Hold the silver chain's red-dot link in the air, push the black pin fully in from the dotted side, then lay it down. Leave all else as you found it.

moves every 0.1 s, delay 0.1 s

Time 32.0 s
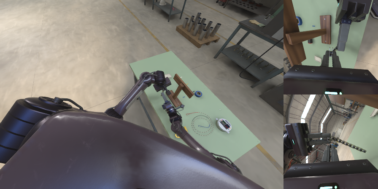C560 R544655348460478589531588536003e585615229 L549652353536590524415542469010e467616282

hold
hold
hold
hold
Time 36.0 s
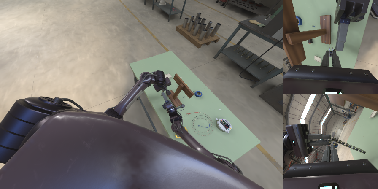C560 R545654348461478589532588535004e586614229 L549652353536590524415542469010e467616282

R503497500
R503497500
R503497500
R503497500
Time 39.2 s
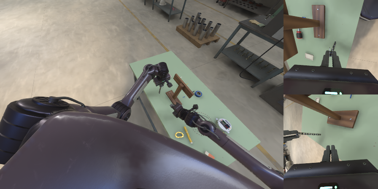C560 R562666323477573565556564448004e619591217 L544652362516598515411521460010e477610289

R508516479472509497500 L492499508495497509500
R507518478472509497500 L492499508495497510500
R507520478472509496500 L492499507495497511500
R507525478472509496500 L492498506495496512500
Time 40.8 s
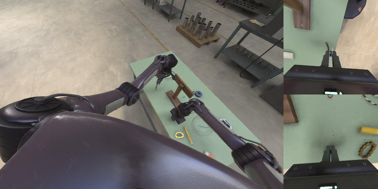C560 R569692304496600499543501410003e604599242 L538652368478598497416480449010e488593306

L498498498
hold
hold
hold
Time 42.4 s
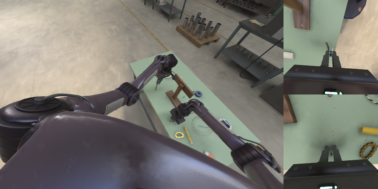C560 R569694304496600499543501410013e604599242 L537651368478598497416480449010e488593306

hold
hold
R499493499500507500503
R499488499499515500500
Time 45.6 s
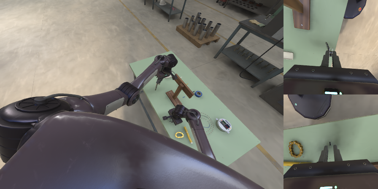C560 R566691303505600502463500593016e578618221 L538651368478598497416480449010e489593306

hold
R500500499
R500502498
R499503498
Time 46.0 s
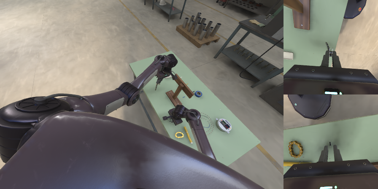C560 R566692303504600502463500593016e578618221 L538651368478598497416480449010e489593306

R499503498
R500503498499501500500
hold
R499501499500500500500
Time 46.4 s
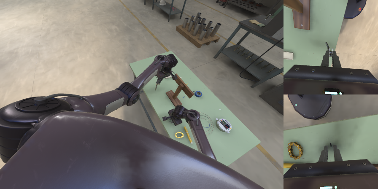C560 R566693303504600501464501593016e578618221 L538651368478598497416480449010e489593306

hold
R499500499
R499500499
R499501499
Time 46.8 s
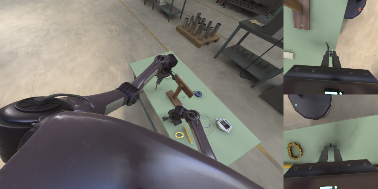C560 R566694303504600501464500593016e579618221 L538651368478598497416480449010e489593306

hold
R499501500
hold
R499499499
hold
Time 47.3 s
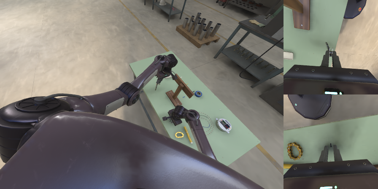C560 R566694303504600501464500593016e579618222 L538651369478598497416480449010e489593306

hold
hold
hold
hold
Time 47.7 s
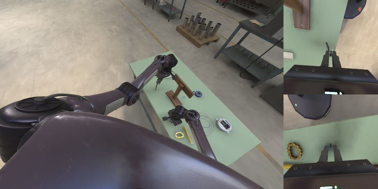C560 R566694303504600501464500593016e579618221 L538651368478598497416480449010e489593306

hold
R500499500500500500483
hold
hold
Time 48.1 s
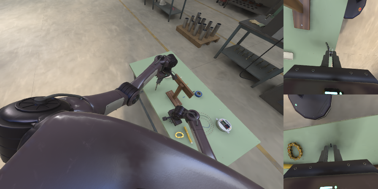C560 R566694303504600501464500593016e579618221 L538651368478598497416480449010e489593306

hold
hold
hold
hold
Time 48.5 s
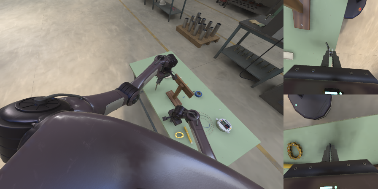C560 R566694303504600501464500593003e579618221 L538651368478598497416480449010e489593306

hold
R499487501506500498500
R498474505513499496500
R496469508517492496500 L499498498499501499500
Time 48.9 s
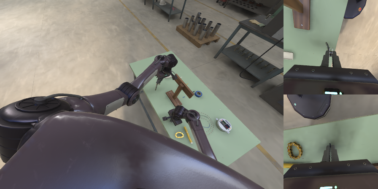C560 R566692303506600505464498593003e580617219 L538651368478598497416480449010e489593306

R495470509518484496500 L499498498499502499500
R493473511518479495500 L499498500499502499500
R492477512518476494500 L499498501498503499500
R491480513517475493500 L498497501498503498500
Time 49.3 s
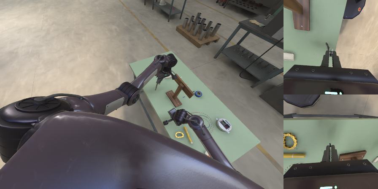C560 R564678308507593536440475576003e603606213 L538651369480598496415480452010e489592307

R491481512517475491500 L498497500498503498500
R490482511516476489500 L497496501498503498500
R490483512516477487500 L497496501498504498500
R490484513516477486500 L497496501498504498500
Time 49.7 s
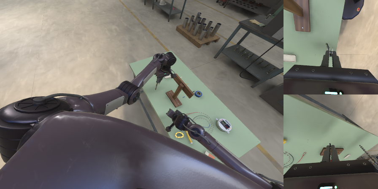C560 R560671313502582557416471546003e612598214 L537650370482598494412481456010e489591307

R491485513515477485500 L498495502497503498500
R490485513515478483500 L498495502497503498500
R489486513515479482500e502496513 L498496501498504498500
R488487513515480482500 L498496501498504498500
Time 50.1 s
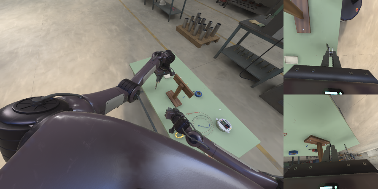C560 R556663320495565576401489503003e616594219 L537649371485598490409482463010e489589309

R488487514515481481500 L498496501498503498500
R488487514516482480500 L498496501498503498500
R488487515516483479500 L498496500499503498500
R488488515516484478500 L498497500499502498500
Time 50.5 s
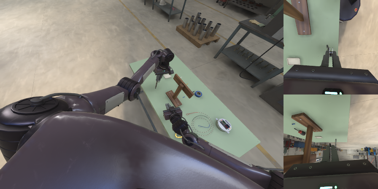C560 R552658325489550586404516478004e616594222 L537648372487598488407484468010e489588310

R488488515516486477500 L498498500498502499500
R487488517516487477500e493504520 L498497500499502499500
R486488518517488477500e491504523 L498497499499502499500
R486489519517490476500
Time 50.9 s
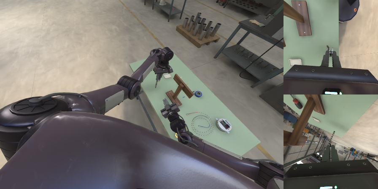C560 R546652334482530594426558467004e612596231 L537647373488598487405485471010e489587311

R486489521517492476500 L498498499500501499500
R485489523517493475500 L498499498
R484489526517494475500
R483490533516496478500
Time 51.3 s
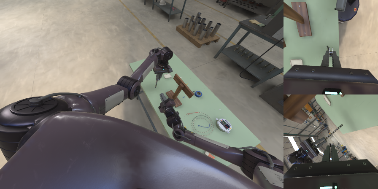C560 R540649342478514597453585477004e607598238 L537647373489598486405486473010e489587311

R482492539513498482500e471504533
R484494538507499489500
R487496533
R491498523
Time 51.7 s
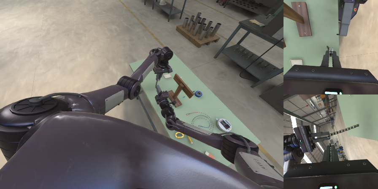C560 R533645359475501597478597494004e595600251 L537647373489598486405486473010e490587310

R495499515
R499499507
R499499501
R500499499
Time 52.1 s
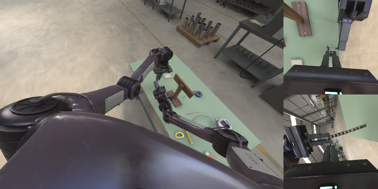C560 R530645367476501597479597493004e590601255 L537647372489598486405486473010e490587310

hold
hold
R500499499
R501499499
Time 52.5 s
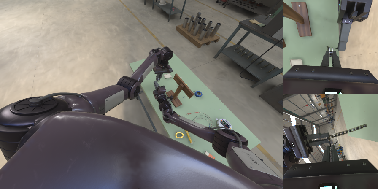C560 R530645367476501597478597493004e590601255 L537647372489598486405486473010e490587310

R503499500
R504499500
hold
hold
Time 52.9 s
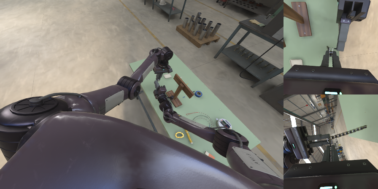C560 R532645367476502597479597493004e590600255 L537647373489598486405486473010e490587310

hold
R499499499
hold
R501500500
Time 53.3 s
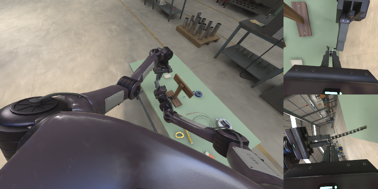C560 R532645367476501597478597493004e590600255 L537647373489598486405486473010e489587310

R502500500
R502499499
R502499499
R502499499
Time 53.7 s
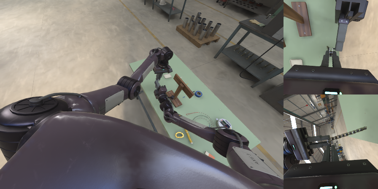C560 R533645368476501597478597493004e591600255 L537647373489598486405486473010e489587310

R502499500
R502499500
R503500500
R503500500
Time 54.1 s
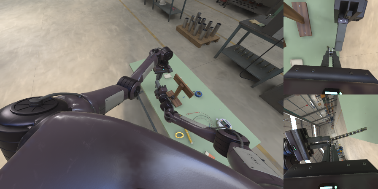C560 R533645368475501597478597493004e591600255 L537647373489599487405486473010e490587310

R503500500
hold
hold
hold
